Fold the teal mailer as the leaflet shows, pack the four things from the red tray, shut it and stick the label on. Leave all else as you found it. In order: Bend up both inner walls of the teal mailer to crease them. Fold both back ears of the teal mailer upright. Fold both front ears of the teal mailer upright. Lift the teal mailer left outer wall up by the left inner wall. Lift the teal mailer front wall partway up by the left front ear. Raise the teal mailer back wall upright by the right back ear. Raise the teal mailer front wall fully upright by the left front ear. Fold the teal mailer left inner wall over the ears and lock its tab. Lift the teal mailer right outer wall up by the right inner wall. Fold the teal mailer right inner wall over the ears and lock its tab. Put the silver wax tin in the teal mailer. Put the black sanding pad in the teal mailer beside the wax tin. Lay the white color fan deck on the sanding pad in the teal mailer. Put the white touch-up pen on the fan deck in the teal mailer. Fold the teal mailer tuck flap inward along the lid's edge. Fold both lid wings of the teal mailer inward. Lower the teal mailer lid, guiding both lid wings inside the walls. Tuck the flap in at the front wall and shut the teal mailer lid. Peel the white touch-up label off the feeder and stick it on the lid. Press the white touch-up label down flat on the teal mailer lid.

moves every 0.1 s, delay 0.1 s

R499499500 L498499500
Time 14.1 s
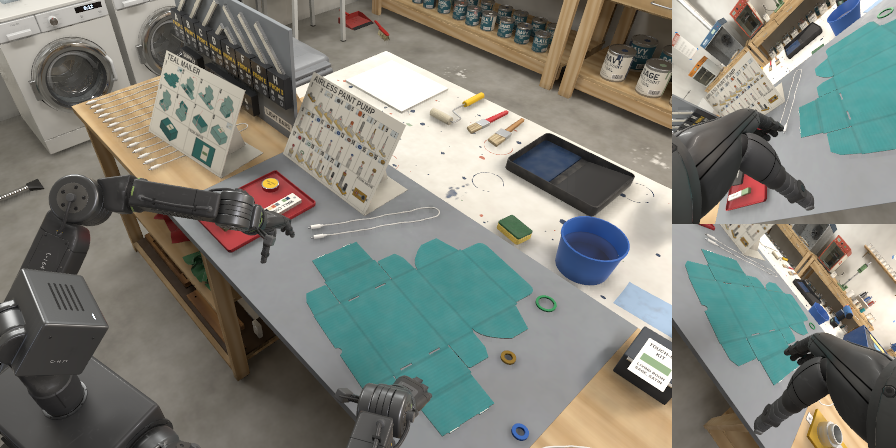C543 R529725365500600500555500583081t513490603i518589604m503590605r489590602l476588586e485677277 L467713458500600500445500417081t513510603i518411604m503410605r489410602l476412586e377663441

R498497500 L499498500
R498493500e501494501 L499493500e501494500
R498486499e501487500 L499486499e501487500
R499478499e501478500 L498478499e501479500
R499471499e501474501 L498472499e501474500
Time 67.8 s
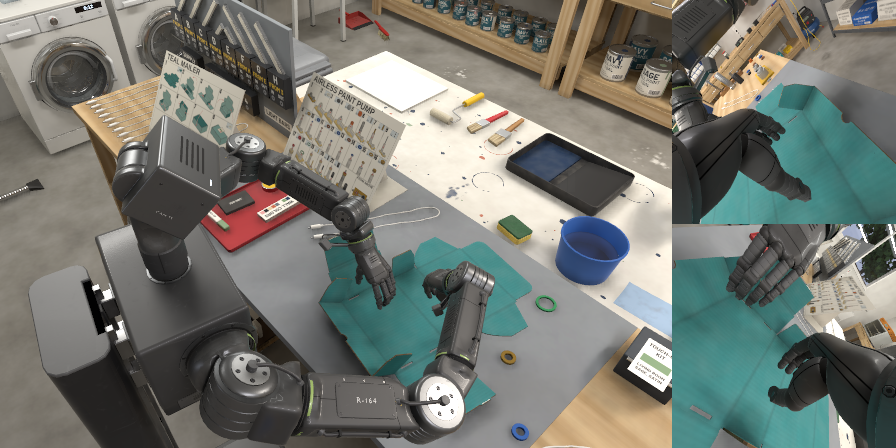C543 R562741438515599508452500588033t513518604i518563605m503563605r490564603l477566592e537697349 L522742442499600502441498581081t512508604i518412605m504413605r490414603l476414587e449683499

R528501465504499493500 L518543456t500503499e534524470
R521501475 L511555471e522530474
L505560485e511532479
L500547495
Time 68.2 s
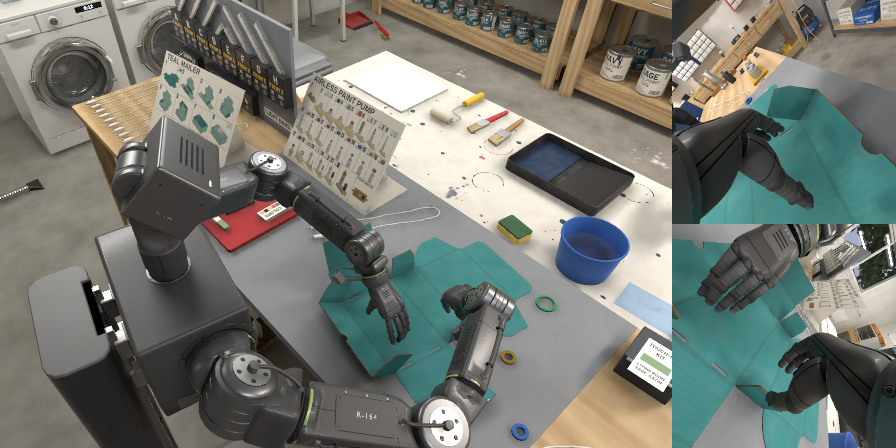C543 R570742430520597512452499587036t513516604i518563605m503564605r490564603l477566592e537697342 L527755430498600502441497581081t512510603i518412605m504411605r490410602l476412586e457689492

L498527500
R498499500
hold
hold
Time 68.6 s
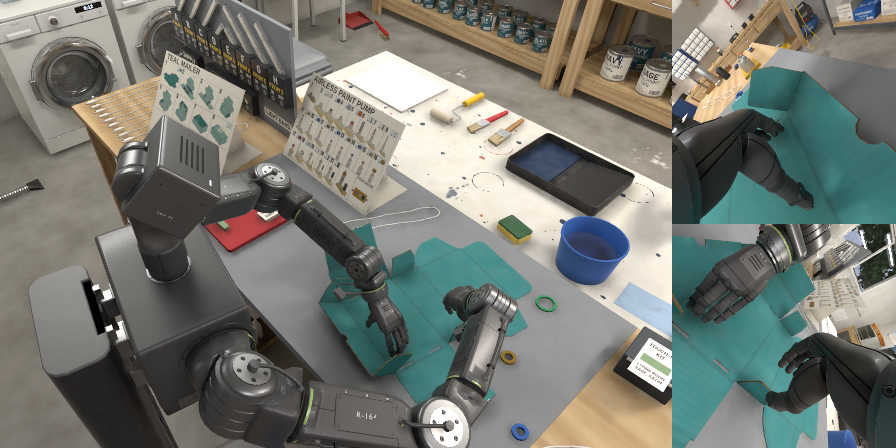C543 R570742429521597512452499588036t513516604i518564605m503564605r490564603l477566592e537697342 L527764430498600501441498581081t512510603i518412605m504411605r490410602l476412586e458695489

hold
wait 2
R498500501 L499499501
hold
R498500501
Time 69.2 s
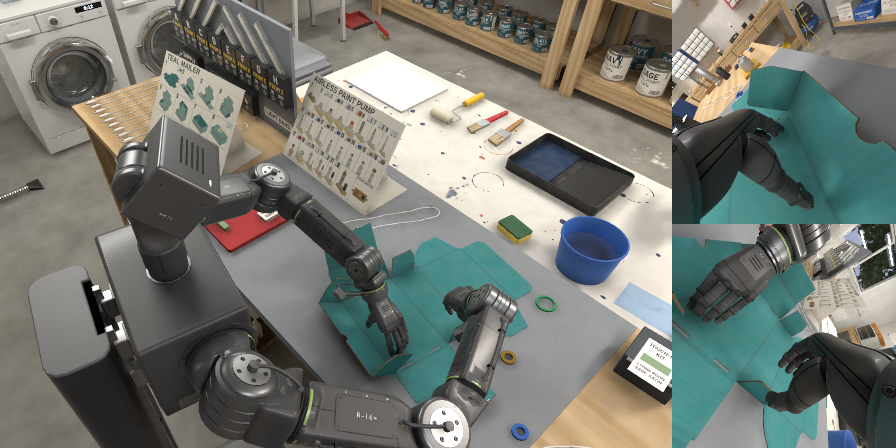C543 R570742429521597512452499588036t513516604i518564605m503564605r490564603l477566592e537697341 L527764430499600502441498581081t512510603i518412605m504411605r490410602l476412586e458695489

hold
hold
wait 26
R501510501t500502500i500497500m500498500r500496500l500497500 L498505500
R503521502t500504500i500495500m500495500r500494500l500495500 L498510500
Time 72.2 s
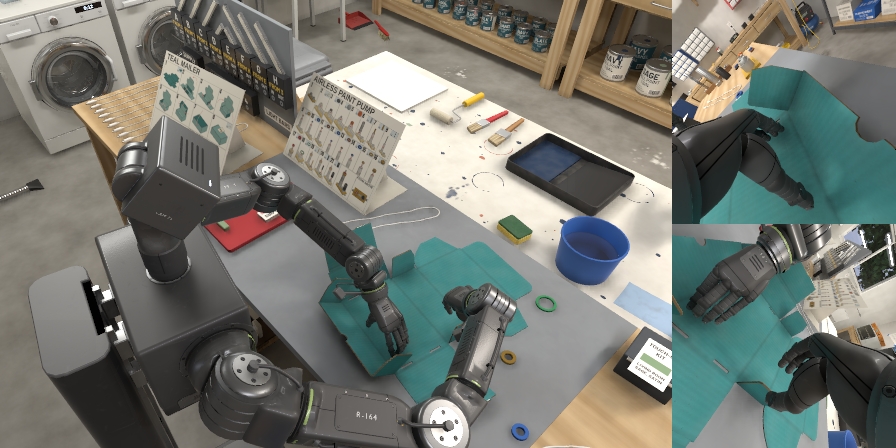C543 R570742430521597512452499588035t513516604i518563605m503564605r490564603l477566592e537697342 L527764430499600502441498581081t512510603i518412605m504411605r490410602l476412586e458695489

R505530504i500495500l500495500 L498513500
R506531504t500504500i500495500m500496500r500494500l500495500 L499512500
R505523503t500503500i500495500m500496500r500494500l500495500 L499512500m499499501
Rt499503500i500495500m500496500r500494500l500495500 L499513500
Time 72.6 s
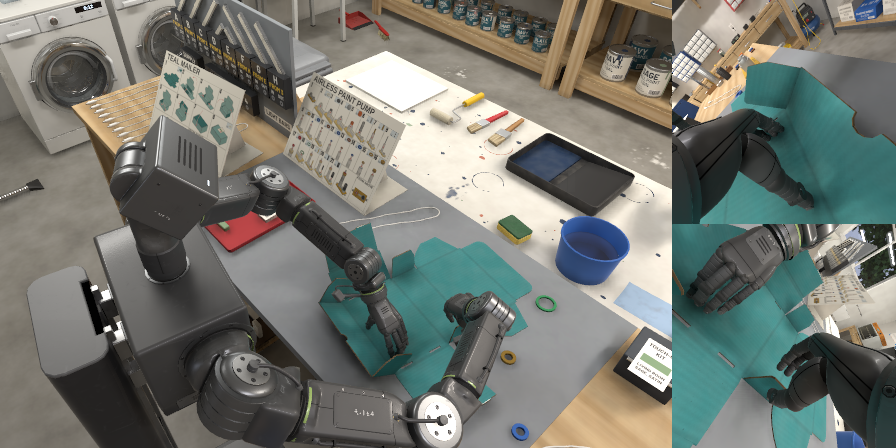C543 R572751431521597512452499587025t513520604i518557605m503558605r490557603l477559592e535700345 L527766430500600500441500581081t512510603i518412605m504411603r490410602l476412586e458696488

Rt499503500i500495500m500496500r500494500l500495500
Rt500503500i500495500m500496500r500494500l500495500 Li500498499m499499503
Rt500504500i500495500m500496500r500494499l500495500
Rt500504500i500495500m500495500r500494499l500495500
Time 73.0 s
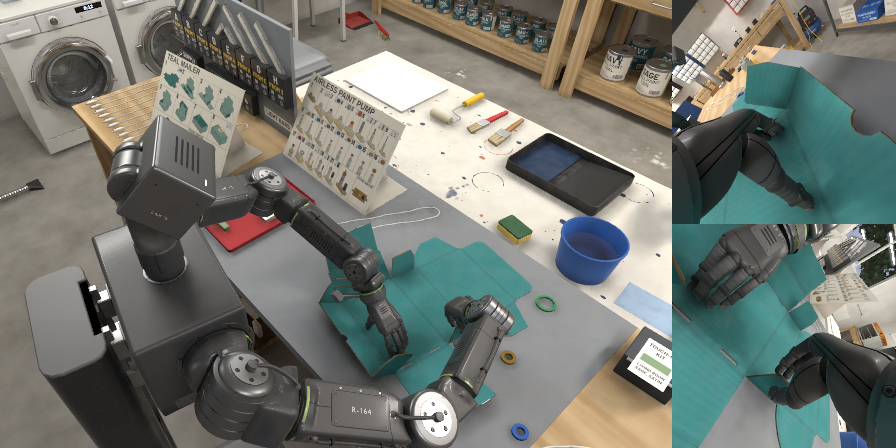C543 R572753431521597512452500588017t513523604i518551605m503553605r490549603l477553592e535701347 L527766430502600499441502581081t512511603i518413605m504411604r490410602l476412586e457697488

Rt500504500i500494500m500495500r500494500l500495500 Lt501499500i500496498m498498503
Rt500504500i500494500m500495500l500495500 Lm498498503
Rt500504500i500494499m500495500l500495500
Rt500504500m500495500 Li500497499
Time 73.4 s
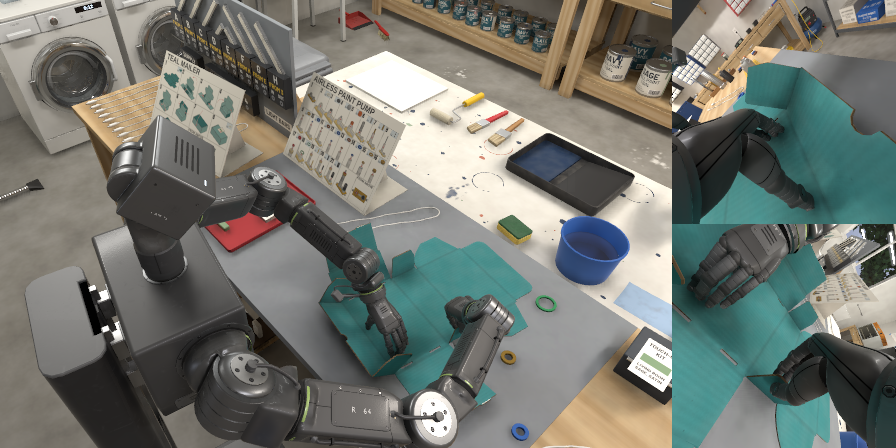C543 R572753431521597512452500588004t513528604i518544606m503547605r490543603l476546592e535701347 L527766430502600498442503581081t513511603i518413605m504411605r490410602l476412586e457697489

Rt500501500i500498500m500495500 Li500498499m498497503
Rt501512496i499494498m500498499r500497499l500496500 Lt500499500m497497503
Rt503525489i498487494m501496497 Lt501498501
R501501499t505534481i498481490m501493495r501494497 Lt501497500
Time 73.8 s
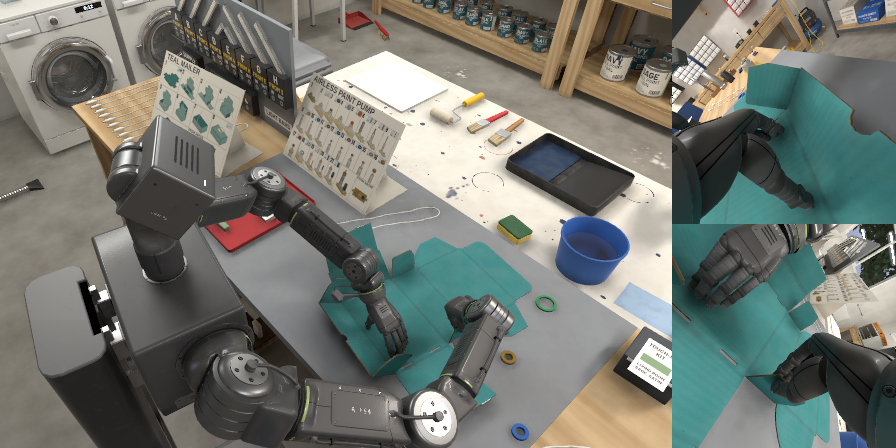C543 R572753431521597512452500588000t513530604i518542605m503543605r489542603l476543592e535701347 L527766430503600498442503581081t513510603i517414605m504411606r490410602l476412586e457697489

R499501498t505532482i497482490l501499500 Lt501497501
R497501497t504533481i494482490m500493496l501499500 Lt500496501
R494500495i497480490 L499513499504499504500t500496501m497496501
R491500493t505532482 Lt500495501
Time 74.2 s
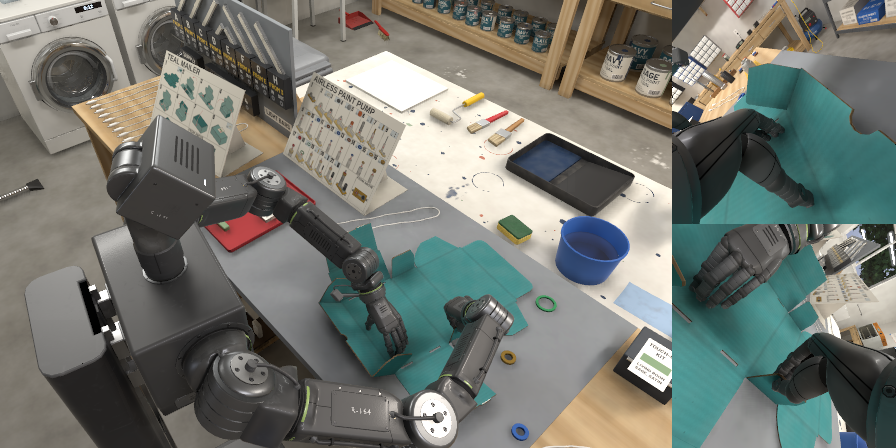C543 R571753431521597512452500588000t512532604i518541605m504542604r489542602l477541592e535701347 L527766430503600498442503581081t513509603i517414605m504411606r490410602l476412586e457697489

R487500491 Lt500496501
R483501489m501494497l500498499 Lt500497501m496496501
R478503489 Lt500498500
R476506490e498501479
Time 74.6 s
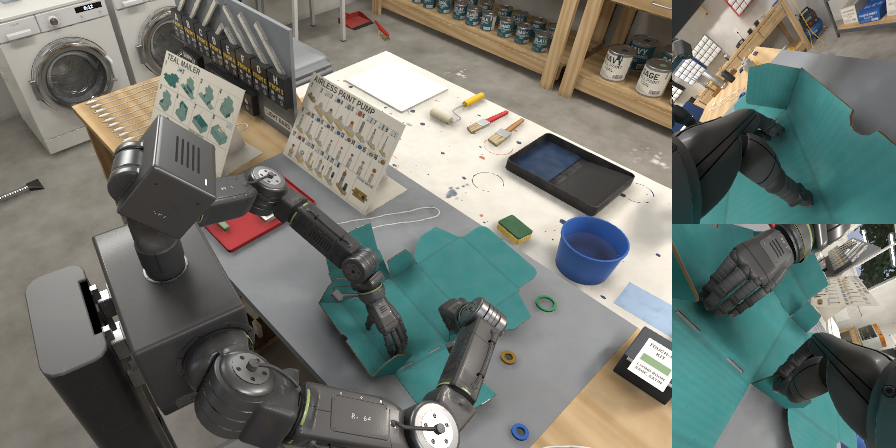C543 R568752429522597512452500587000t510531604i517540605m504542603r489542602l477541592e534702342 L527766430503600498441503581081t513509603i517414605m504411606r490410602l476412586e456697489

R475510491t509534481e497503482 Lm496496500
R475514492
R477517493t511534480i499482490m499496498r501496498 Lm496496500
R479520495 L500513500
